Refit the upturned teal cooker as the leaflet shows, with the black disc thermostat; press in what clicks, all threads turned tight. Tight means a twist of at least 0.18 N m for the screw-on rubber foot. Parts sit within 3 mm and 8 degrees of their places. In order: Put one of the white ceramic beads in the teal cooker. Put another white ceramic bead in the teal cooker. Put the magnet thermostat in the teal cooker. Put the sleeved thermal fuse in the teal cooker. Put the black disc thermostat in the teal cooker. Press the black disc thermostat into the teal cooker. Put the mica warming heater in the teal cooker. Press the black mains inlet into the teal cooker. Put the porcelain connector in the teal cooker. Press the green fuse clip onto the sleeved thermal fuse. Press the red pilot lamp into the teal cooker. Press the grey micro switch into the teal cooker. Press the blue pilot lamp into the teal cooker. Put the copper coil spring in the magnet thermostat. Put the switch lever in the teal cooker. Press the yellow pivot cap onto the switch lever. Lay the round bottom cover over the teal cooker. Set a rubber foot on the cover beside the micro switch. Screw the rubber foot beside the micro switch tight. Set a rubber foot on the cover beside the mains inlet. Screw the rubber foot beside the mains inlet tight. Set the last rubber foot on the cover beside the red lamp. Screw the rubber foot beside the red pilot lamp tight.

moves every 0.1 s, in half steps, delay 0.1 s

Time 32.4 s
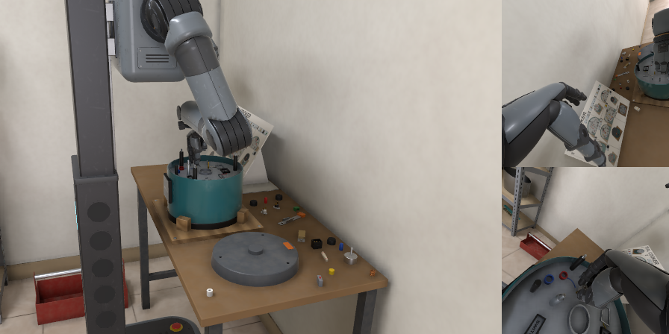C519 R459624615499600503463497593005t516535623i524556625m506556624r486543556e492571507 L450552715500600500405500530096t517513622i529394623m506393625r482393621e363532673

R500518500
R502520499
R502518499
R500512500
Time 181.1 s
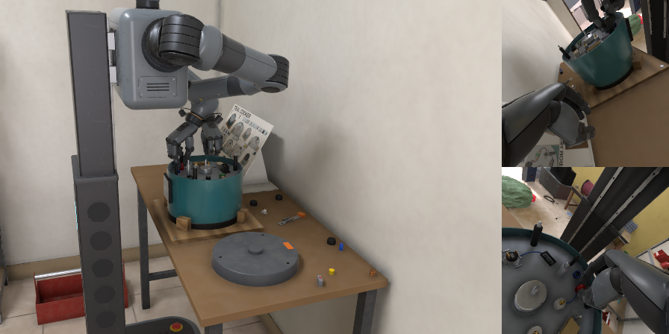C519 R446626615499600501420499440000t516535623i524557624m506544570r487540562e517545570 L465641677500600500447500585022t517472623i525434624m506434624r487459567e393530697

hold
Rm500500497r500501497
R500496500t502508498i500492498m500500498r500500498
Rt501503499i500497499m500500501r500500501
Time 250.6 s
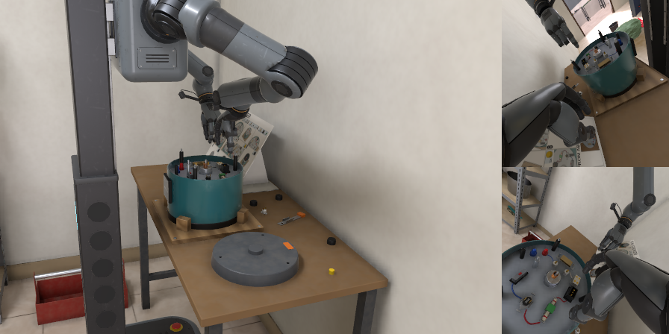C519 R486608609498600501460498592042t517505623i527583618m506544575r487540567e526534507 L465623677500600500447500585022t517472623i525434624m506434624r487459567e393513697

R577512500499496498500t500510490i499490497
R577520500500496500500t500510495i499495499
R575526499500496500500t500510499i499495500
R574530500500496500500t500501499i500499499
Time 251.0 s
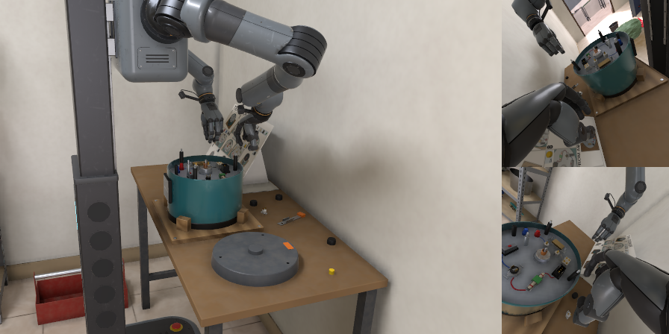C519 R505612609499600501457499590020t517520608i526570609m506544575r487540567e531522511 L465623677500600500447500585022t517472623i525434624m506434624r487459567e393513697

R571534499500496500500t501500499i500497499m500500498r500500498
R567538500500496500500t500499500i500498500m500500501r500499500
R565542501t500503500m500500501r500500501
R565546501499496498500t499500500m500500501r500500501
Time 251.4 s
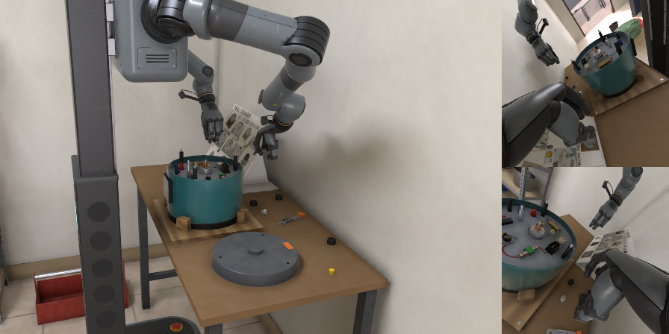C519 R520620609499600501454498589017t518522608i526567608m506544575r487540566e532521517 L465623677500600500447500585022t517472623i525434624m506434624r487459567e393513697

R559548500t500503499i500497499m500500499r500501499
R557552499500496500500t500499500i500500501m500500499r500501500
R553556501500496500500t500502500i500498500r500500499
R548556500i500501501m500500501r500500501
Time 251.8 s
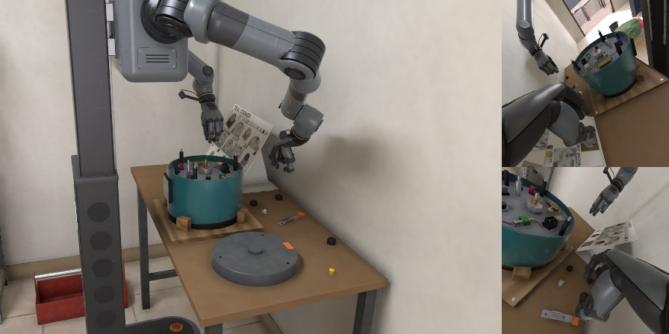C519 R534631609498600501452498588015t517524607i526566609m506544574r487541566e529532521 L465623677500600500447500585022t517472623i525434624m506434624r487459567e393513697

R538552499501498497500i500501500e485540531
R526546500e486532530
R517538501500498500500
R510526501
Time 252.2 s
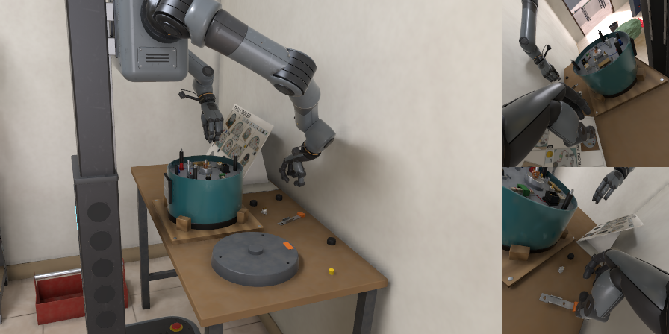C519 R540642609499600501451498587013t517525607i526567609m506544575r487541567e527539526 L465623677500600500447500585022t517472623i525434624m506434624r487459567e393513697

R504512500
hold
R500500500
hold
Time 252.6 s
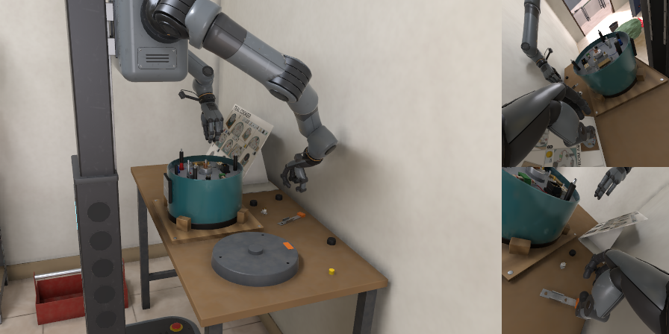C519 R542645609498600501451498587013t517525607i526567609m506544575r487541567e525542529 L465623677500600500447500585022t517472623i525434624m506434624r487459567e393513697

hold
R500508500e502508499 L500510500e500510500
R500524500e502524499 L500526500e500526500
R500540500e500538500 L500540500e500540500
R500548500e498546504 L500548500e500548500
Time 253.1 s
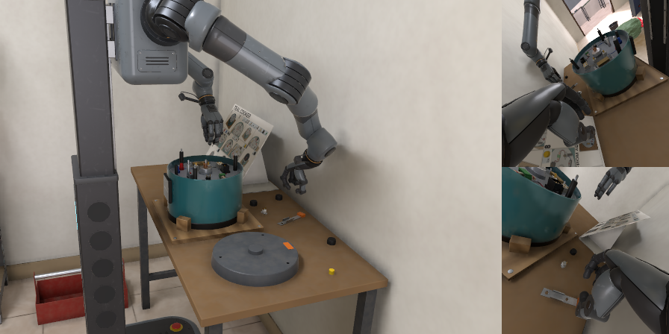C519 R541649609498600501451498587013t517525607i526567609m506544575r487541567e525547529 L465627677500600500447500585022t517472623i525434624m506434624r487459567e393518697

R500552500e496548505 L500550500e500550500
R502546499e498546501 L500546500e500546500
R500540500e501540497 L500538500e500540500
R500530500e506532494 L500528500e500530500
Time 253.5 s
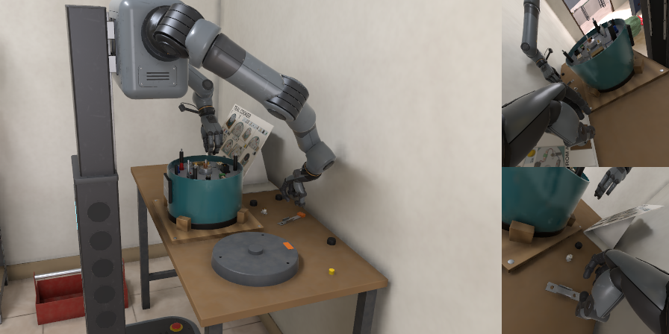C519 R542660609498600501451498587013t517525607i526567609m506544575r487541567e525557530 L465638677500600500447500585022t517472623i525434624m506434624r487459567e393529697

R500512500e504518495 L500512500
hold
hold
hold
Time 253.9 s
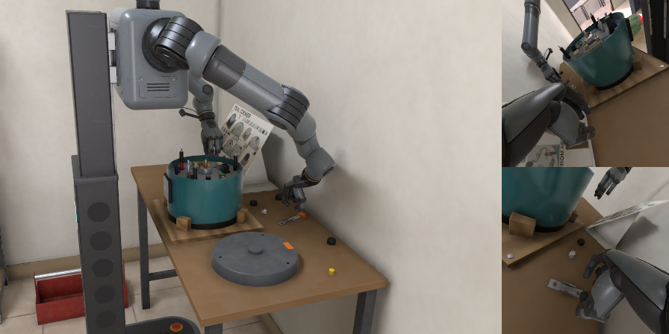C519 R542663609498600501451498587013t517525607i526567609m506544575r487541567e525560529 L465641677500600500447500585022t517472623i525434624m506434624r487459567e393530697

hold
R496514498
R492528495
R491534497
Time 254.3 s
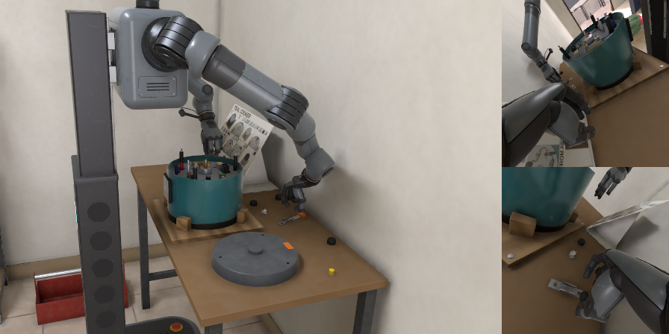C519 R541665609498600501450498587013t517525607i526567609m506544575r487541567e524561530 L465641677500600500447500585022t517472623i525434624m506434624r487459567e393530697

R491536497
R496532498499502498500
R497526499
R500516500
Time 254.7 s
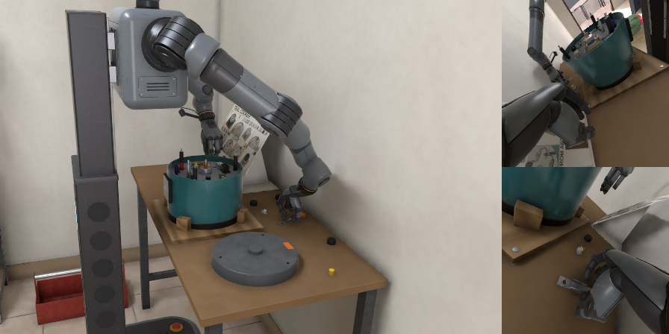C519 R540672608499600500451499587013t517525607i526567609m506544575r487541567e521566532 L465641677500600500447500585022t517472623i525434624m506434624r487459567e393530697

R500510500
hold
hold
Rt500502500i500497500
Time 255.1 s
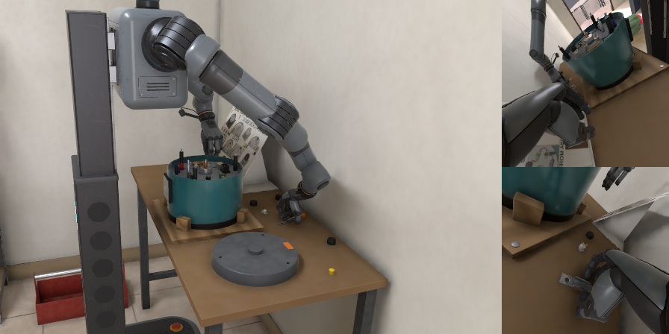C519 R540674608499600500451499587013t517525607i526567609m506544575r487541567e520567533 L465641677500600500447500585022t517472623i525434624m506434624r487459567e393530697

Rt500505500i500495500
hold
Ri499495500
Ri500495500
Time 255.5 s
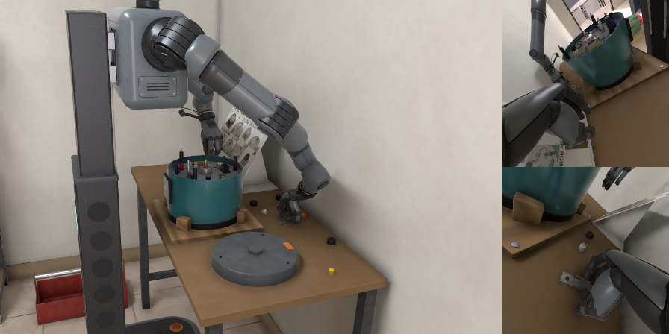C519 R540674608499600500451499587006t517530607i525562609m506544575r487541567e520567533 L465641677500600500447500585022t517472623i525434624m506434624r487459567e393530697

Rt500497500i500499500
Rt501502499i500497498m500500499r500500499
Rt501507497i499494496m500500497r500500497
Rt501511496i499491495
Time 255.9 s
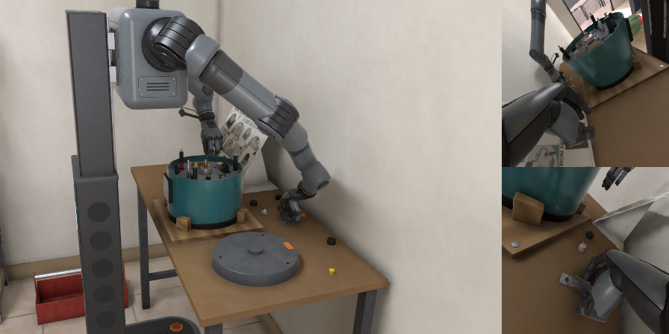C519 R540674608499600500451499587005t517530607i525560608m506544574r487541566e520567533 L465641677500600500447500585022t517472623i525434624m506434624r487459567e393530697

Rm500500497r500500497
Rt502511497i499489495m500500497r500500497
Rt502511496m500500497r500500497
Rm500500497r500500497
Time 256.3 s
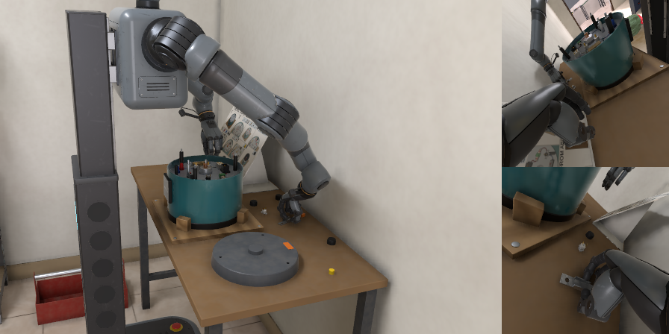C519 R540674608499600500451499587004t517531607i525559609m506544570r487541562e520567533 L465641677500600500447500585022t517472623i525434624m506434624r487459567e393530697

R500498500i499489494m500500497r500500497
R500478500
R499454498500498500500m500500497r500501497e528464473
R494428499500492500500e535448466
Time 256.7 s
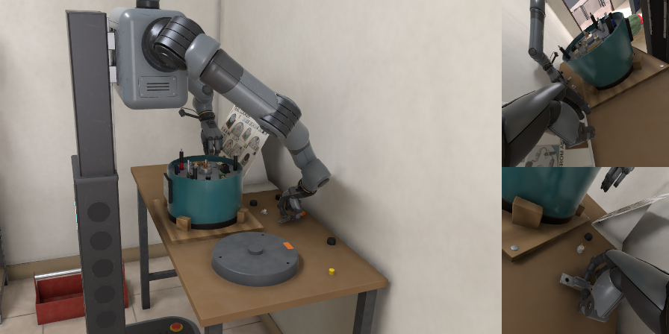C519 R540671608499600500451499587004t517531607i525559609m506544567r487541559e521566532 L465641677500600500447500585022t517472623i525434624m506434624r487459567e393530697

R488414500501486502500e531444468
R481414500501476502500m500501498r500501499e525448476
R475422502500468500500e520456487
R474434505500464500500e514466496
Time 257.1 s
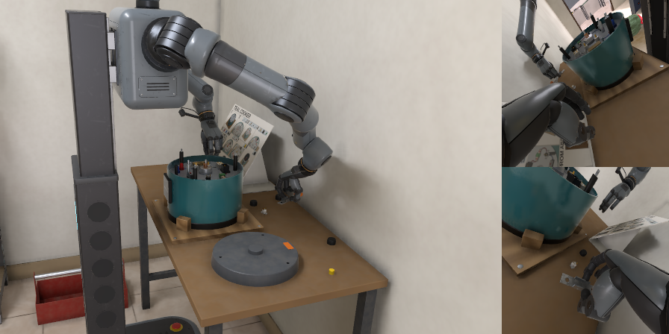C519 R536651609500600501437499577005t517531607i525559609m506545564r486542557e529551524 L465641677500600500447500585022t517472623i525434624m506434624r487459567e393530697

R474442505498462501500e511474510 L500500500
R476448504499462503500e508478512
R476452504499464503500
R474456505500464500500
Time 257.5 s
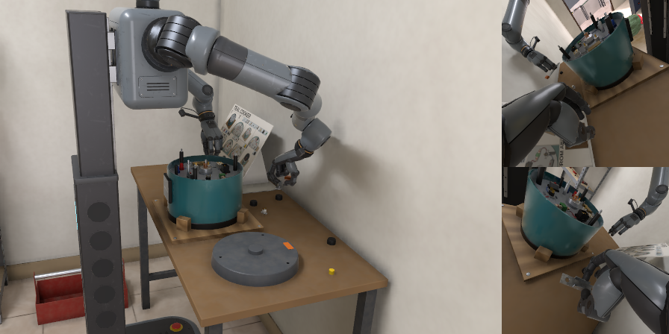C519 R531639610499600501417498556005t517531607i525559609m506545564r486543556e531546526 L465641677500600500447500585022t517472623i525434624m506434624r487459567e393530697

R474460505500464500500
R476462504500464500500
R476464504498464501500
R474466505498464501500e505482526
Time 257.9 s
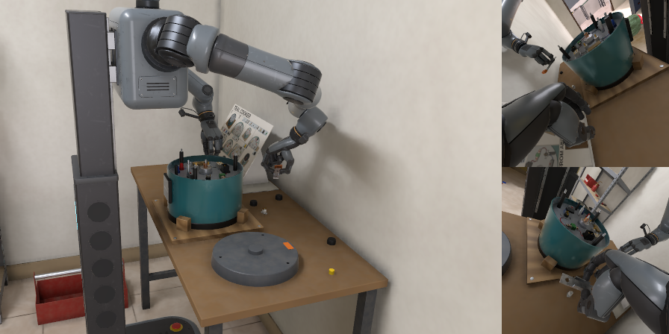C519 R525630610499600501405498531005t517531607i525559609m506545564r486543556e532543529 L465641677500600500447500585022t517472623i525434624m506434624r487459567e393530697

R473468503500464500500e505482526
R476470504500464500500e502486525
R476472504500464500500e500488526
R475474502500464500500e500488526
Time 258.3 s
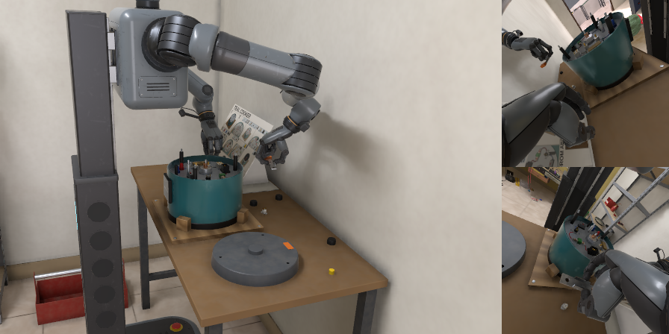C519 R520623611499600502400499503005t517531607i525559609m506545564r486543556e533539535 L465641677500600500447500585022t517472623i525434624m506434624r487459567e393530697

R476474504500464500500
R476476504498464501500
R476476504498464501500
R476478504500464500500
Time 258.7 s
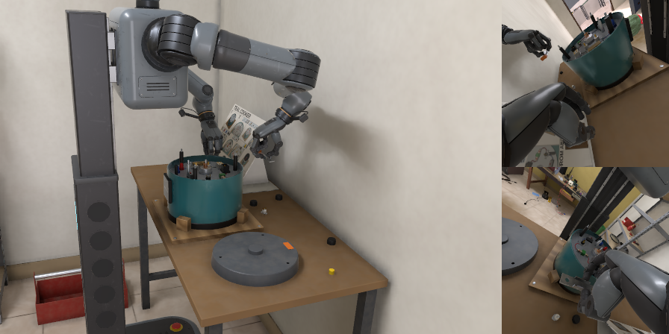C519 R514618612498600501403498475005t517531607i525559609m506545564r486543556e532537540 L465641677500600500447500585022t517472623i525434624m506434624r487459567e393530697

R475480502499464498500
R473482503500464500500
R476484504500464500500e495486529
R476484504500464500500e495484532
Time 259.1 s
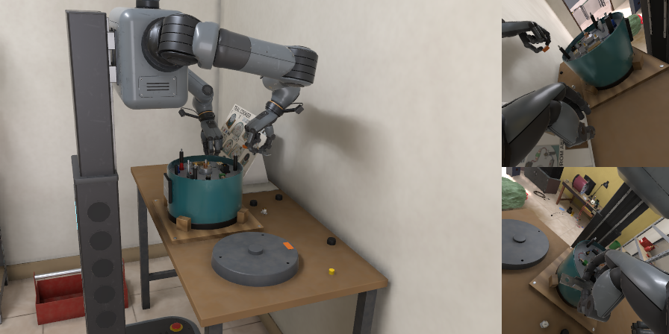C519 R509614613498600502412499453005t517531607i525559609m506545564r486543556e532536544 L465641677500600500447500585022t517472623i525434624m506434624r487459567e393530697

R476486504500464500500
R473490503500464500500
R475492502499464498500
R476494504499464498500
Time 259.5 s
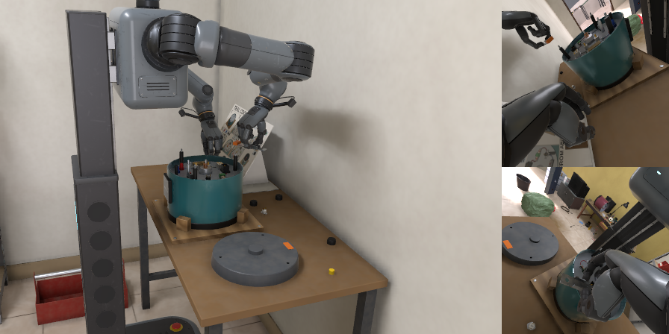C519 R504611614498600502429500430005t517531607i525559609m506545564r486543556e530534551 L465641677500600500447500585022t517472623i525434624m506434624r487459567e393530697

R476496504500464500500
R476500504500464500500
R476502504500464500500e488496529
R475502502500464500500e488492529
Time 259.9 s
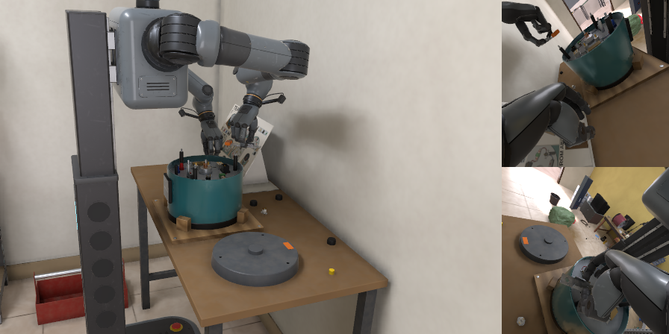C519 R498611615498600501454500411005t517531607i525559609m506545564r486543556e527533558 L465641677500600500447500585022t517472623i525434624m506434624r487459567e393530697

R475500502500464500500
R476500504500464500500
R476502504500464500500
R476504504500464500500
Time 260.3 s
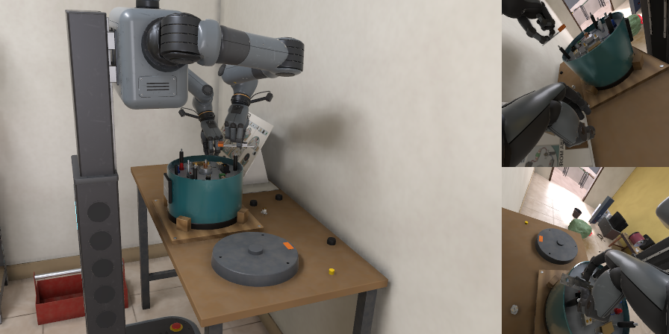C519 R493611615498600501477501403005t517531607i525559609m506545564r486543556e525533563 L465641677500600500447500585022t517472623i525434624m506434624r487459567e393530697

R476504504500464500500i499488493
R478504502499466498500
R479502501499470498500
R482502502500476500500
